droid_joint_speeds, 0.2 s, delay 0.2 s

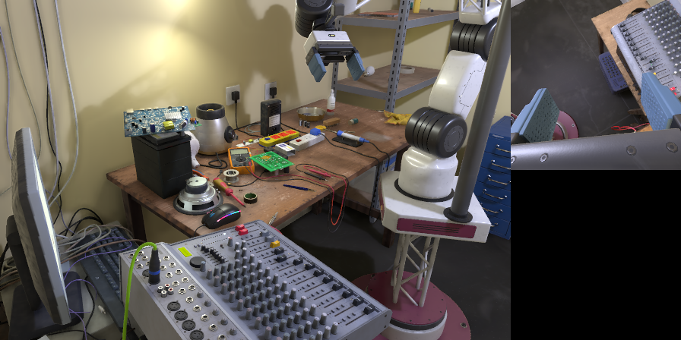R joints -40 -22 31 106 56 68 70, 372 482 1223, -41 66 -63, 82 57 6, 94. Camera 369 1422 1423, 19 -88 -44, -98 -21 -1

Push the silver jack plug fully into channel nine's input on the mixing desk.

[0.01, 0.04, 0.01, 0.01, -0.06, -0.03, 0.06, 0.26]
